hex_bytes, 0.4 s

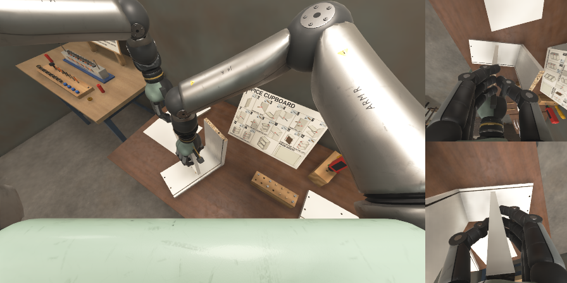R -85 575 291, -2 100 -1, -81 -2 -59, 9, tips 0 -14 144, 23 13 146, 0 13 146, -23 13 146. L -160 447 398, 13 98 -18, 80 0 60, 0, tips 0 9 145, 23 -2 146, 0 -6 147, -23 -3 146. Base. Head 0 57. Camera 774, 0 84 54, 100 0 0

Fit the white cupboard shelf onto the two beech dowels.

8067DE8A47857BB7FDFFF8008008008008008008008008008008008007FF804800800800800FFF800800800800800800800800800800800800800800800800800
